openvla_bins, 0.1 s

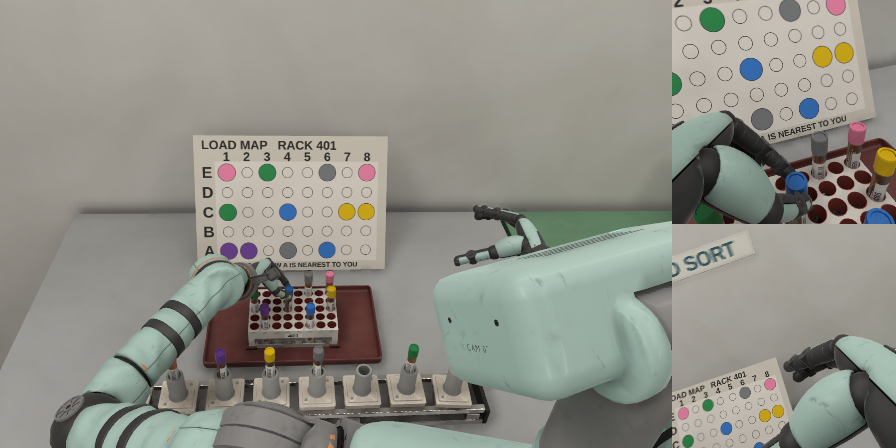R 188 15 784, -84 -2 55, 42 -67 62, 81, tips 13 -10 103, 18 89 104, 3 90 105. L -94 126 1080, 59 57 57, 15 62 -77, 5, tips 12 -26 104, 13 -50 105, 5 -38 53. Camera 883, 5 -78 -62

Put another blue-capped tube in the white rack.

128 128 128 128 128 128 255 128 128 128 128 128 128 128 128 128 128 127 129 128 128 128 0 128 128 128 128 128 128 128 128 128
